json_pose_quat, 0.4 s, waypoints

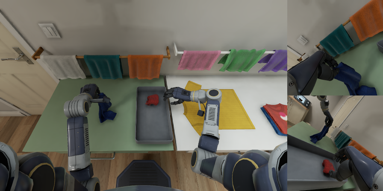R 486 -154 953, 17 44 -88, 33 82 47, 37, tips 15 21 124, 21 73 125, 4 73 125, -13 73 122, -28 76 109. L 490 262 1009, 31 5 -95, -94 -17 -31, 0, tips 17 -43 122, 21 -58 126, 4 -56 124, -13 -51 122, -27 -53 110. Base. Head 0 55. Camera 105 0 1559, 57 0 -82, 0 -100 0
{"right": {"position": [0.486, -0.154, 0.953], "rotation": [0.044, 0.182, 0.953, 0.237], "gripper": 0.037, "thumb": [0.015, 0.021, 0.124], "index": [0.021, 0.073, 0.125], "middle": [0.004, 0.073, 0.125], "ring": [-0.013, 0.073, 0.122], "little": [-0.028, 0.076, 0.109]}, "left": {"position": [0.490, 0.262, 1.009], "rotation": [0.119, -0.757, 0.634, -0.104], "gripper": 0.000, "thumb": [0.017, -0.043, 0.122], "index": [0.021, -0.058, 0.126], "middle": [0.004, -0.056, 0.124], "ring": [-0.013, -0.051, 0.122], "little": [-0.027, -0.053, 0.110]}, "base": [0.000, 0.000, 0.000], "head": [0.000, 0.961]}

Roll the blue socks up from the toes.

{"right": {"position": [0.486, -0.155, 0.953], "index": [0.021, 0.072, 0.125], "little": [-0.028, 0.075, 0.109]}, "left": {"position": [0.504, 0.262, 1.048], "rotation": [0.136, -0.726, 0.662, -0.127], "thumb": [0.018, -0.063, 0.113], "index": [0.020, -0.041, 0.119], "middle": [0.004, -0.050, 0.121], "ring": [-0.013, -0.052, 0.122]}}
